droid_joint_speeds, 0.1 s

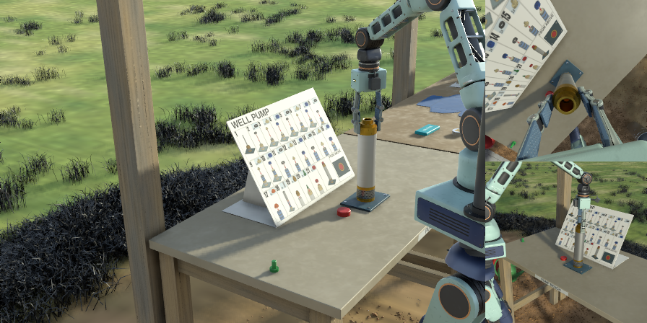R joints 16 29 10 93 -6 59 11, 545 -75 1064, 0 0 -100, -25 -97 0, 58. Torso joints 423. Base. Camera -872 1195 1656, 81 -46 -35, -51 -86 -4

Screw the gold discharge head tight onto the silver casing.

[-0.34, -0.04, -0.45, 0.04, 0.24, -0.04, 1.84, 0.65, 0.000, 0.000, 0.000, 0.00]
